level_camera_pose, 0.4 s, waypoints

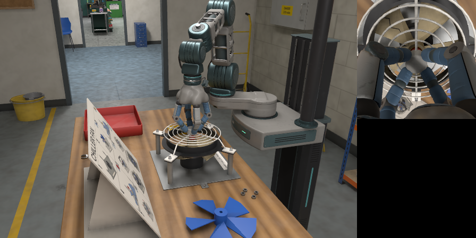R 45 446 1006, 0 100 0, 25 0 -97, 28, tips 0 -24 156, 23 0 157, 0 23 157, -23 0 157. Base. Camera 597, 0 38 92, 100 1 0
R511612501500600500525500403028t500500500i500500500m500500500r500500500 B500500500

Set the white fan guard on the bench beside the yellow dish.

R511607501500600500525500403013t500529482i458500470m500460470r542500470
